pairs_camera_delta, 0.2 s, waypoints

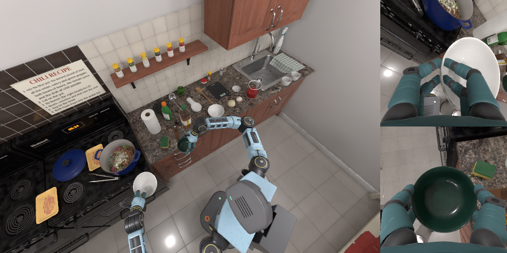R -30 132 1074, -43 66 61, -40 -75 53, 103, tips 20 -59 131, 19 61 131, -19 57 132, -19 -55 132. L -305 410 916, -21 -17 96, 43 -90 -7, 0, tips 19 6 130, 19 -8 130, -19 -10 130, -19 4 130. Base. Camera 1186, -7 -53 -85

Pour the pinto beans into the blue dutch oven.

R: position x=+0 y=+0 z=-1 grip=-15 thumb thumb_x=-1 thumb_y=+33 thumb_z=+1 index index_x=+0 index_y=-53 index_z=-3 middle middle_x=+0 middle_y=-50 middle_z=-4 ring ring_x=+0 ring_y=+48 ring_z=-4 | L: position x=+0 y=+0 z=-1 rotation rx=+0.4 ry=+0.2 rz=-0.1 thumb thumb_x=+0 thumb_y=-23 thumb_z=-15 index index_x=-1 index_y=+38 index_z=-32 middle middle_x=-1 middle_y=+31 middle_z=-21 ring ring_x=-1 ring_y=-28 ring_z=-19 | base forward=-61 left=-20 turn_left=-1.5
